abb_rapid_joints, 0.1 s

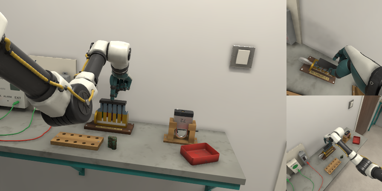R joints 38 21 76 22 -77 8, 616 -375 142, 2 14 -99, 98 -17 0, 19, tips 15 23 124, 15 71 126, 7 43 70, -10 41 62, -21 39 57. Torso joints 432. Base. Camera -321 -466 441, 96 -3 -29, -1 -100 7
MoveAbsJ [37.9,20.7,76.3,21.6,-77.2,7.8], vmax, fine, tool0;
g_MoveTo 18.7;
Set_thumb [15.2,23.3,124.3];
Set_index [15.4,70.6,125.8];
Set_middle [6.6,43.3,70.4];
Set_ring [-9.8,41.4,61.9];
Set_little [-21.4,39.1,56.8];
Set_torso [431.6];
Set_base [0.0,0.0,0.0];

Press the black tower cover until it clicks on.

MoveAbsJ [40.6,16.7,72.6,11.7,-76.6,4.2], vmax, fine, tool0;
Set_thumb [15.0,23.6,124.3];
Set_index [15.3,70.9,125.7];
Set_middle [6.6,42.8,73.1];
Set_ring [-9.8,41.1,63.3];
Set_little [-21.3,39.0,58.9];
